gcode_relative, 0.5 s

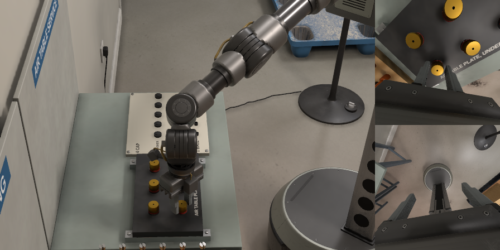R 310 -65 1236, 0 0 -100, 0 -100 0, 110. L 138 885 916, 0 0 -100, -17 -99 0, 36. Camera -546 1775 2088, 47 -62 -63, -80 -60 1

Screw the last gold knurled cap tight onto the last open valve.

T2 G91 G1 X-0.2 Y0.4 Z-0.3 A0.0 B0.0 C-47.2 S21.0
